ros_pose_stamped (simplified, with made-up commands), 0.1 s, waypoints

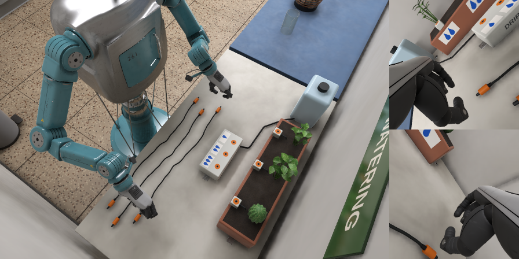R 521 -432 910, 23 -26 -94, 97 3 23, 13, tips 17 27 106, 17 67 107, 6 44 74. L 439 145 918, 3 12 -99, -99 -12 -5, 13, tips 18 -27 107, 18 -67 108, 6 -44 74. Base. Camera 773 -510 1914, -28 39 -88, 79 61 2
right_pose: {position: {x: 0.5212, y: -0.4317, z: 0.9103}, orientation: {x: 0.696, y: 0.697, z: -0.010, w: 0.173}}
right_gripper: {position: 0.0134}
right_thumb: {thumb_x: 0.0172, thumb_y: 0.0267, thumb_z: 0.1064}
right_index: {index_x: 0.0173, index_y: 0.0665, index_z: 0.1073}
right_middle: {middle_x: 0.0061, middle_y: 0.0436, middle_z: 0.0742}
left_pose: {position: {x: 0.4385, y: 0.1453, z: 0.9181}, orientation: {x: -0.749, y: 0.660, z: 0.026, w: 0.055}}
left_gripper: {position: 0.0131}
left_thumb: {thumb_x: 0.0177, thumb_y: -0.0270, thumb_z: 0.1068}
left_index: {index_x: 0.0176, index_y: -0.0667, index_z: 0.1080}
left_middle: {middle_x: 0.0061, middle_y: -0.0435, middle_z: 0.0743}
base: {forward: 0.0000, left: 0.0000, turn_left: 0.000}

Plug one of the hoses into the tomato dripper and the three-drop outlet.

right_pose: {position: {x: 0.5040, y: -0.4488, z: 0.9066}, orientation: {x: 0.677, y: 0.712, z: -0.104, w: 0.157}}
right_gripper: {position: 0.0133}
right_thumb: {thumb_x: 0.0168, thumb_y: 0.0263, thumb_z: 0.1063}
right_index: {index_x: 0.0169, index_y: 0.0666, index_z: 0.1072}
right_middle: {middle_x: 0.0060, middle_y: 0.0436, middle_z: 0.0745}
left_pose: {position: {x: 0.4504, y: 0.1245, z: 0.9049}, orientation: {x: -0.729, y: 0.667, z: 0.109, w: 0.108}}
left_gripper: {position: 0.0133}
left_thumb: {thumb_x: 0.0172, thumb_y: -0.0264, thumb_z: 0.1066}
left_index: {index_x: 0.0174, index_y: -0.0664, index_z: 0.1079}
left_middle: {middle_x: 0.0061, middle_y: -0.0436, middle_z: 0.0746}
base: {forward: 0.0002, left: 0.0001, turn_left: 0.000}
